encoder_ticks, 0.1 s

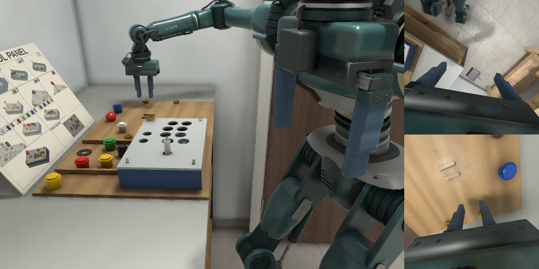R joints 103 84 -113 85 -88 80 -61, 395 -552 66, -1 0 -100, 88 -48 -1, 34. L joints 107 71 -80 124 -70 109 -123, 335 289 256, 0 0 -100, 0 100 0, 110. Torso joints 406. Base. Camera 546 537 401, -29 -86 -42, -95 32 -1
3221,3004,760,3016,1052,2963,1357,34,3270,2852,1141,3453,1256,3284,645,110,406,0,0,2048

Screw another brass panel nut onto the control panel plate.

3192,2997,757,2916,1073,2937,1046,34,3264,2856,1138,3458,1250,3277,644,110,411,0,0,2048
